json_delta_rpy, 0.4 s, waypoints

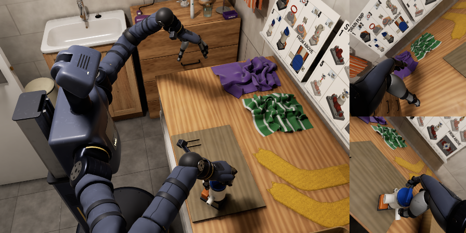R 476 -246 148, 1 -1 -100, 95 30 1, 68, tips 15 5 124, 24 89 126, 6 88 125, -10 40 66, -21 40 59. L 490 300 290, 0 0 -100, -100 0 0, 96, tips 15 12 123, 21 -106 124, 4 -106 125, -13 -107 122, -28 -104 102. Camera 307 -770 1050, 5 69 -72, 99 -14 -6

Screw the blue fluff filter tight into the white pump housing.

{"right": {"position": {"x": 1.2, "y": 0.1, "z": -0.2}, "rotation": {"roll": 0.5, "pitch": 0.0, "yaw": 38.9}, "thumb": {"thumb_x": 0.0, "thumb_y": -0.5, "thumb_z": 0.0}, "index": {"index_x": -0.1, "index_y": 0.6, "index_z": -0.1}, "middle": {"middle_x": 0.0, "middle_y": -0.2, "middle_z": 0.0}, "ring": {"ring_x": -0.1, "ring_y": 0.5, "ring_z": -0.2}, "little": {"little_x": -0.1, "little_y": -1.0, "little_z": 0.8}}, "left": {"position": {"x": 0.3, "y": 0.3, "z": -0.5}, "rotation": {"roll": 0.1, "pitch": 0.0, "yaw": 0.0}}}
